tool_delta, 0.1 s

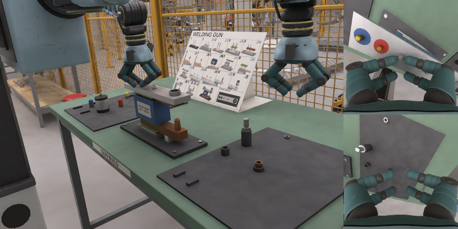R 253 216 663, 0 100 0, 81 0 -59, 18, tips 19 -17 109, 19 17 109, -19 17 109, -19 -16 109. L -114 234 932, 0 100 0, 90 0 -43, 11, tips 19 14 109, 19 -14 109, -19 -14 109, -19 14 109. Base. Camera 381, -3 33 94, 100 9 0

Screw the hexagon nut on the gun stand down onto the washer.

R500500500500500500501t500500500i500500500m500500500r500500500 L504511500500500423500t500501500i500500500m500500500r500500500 B500500500
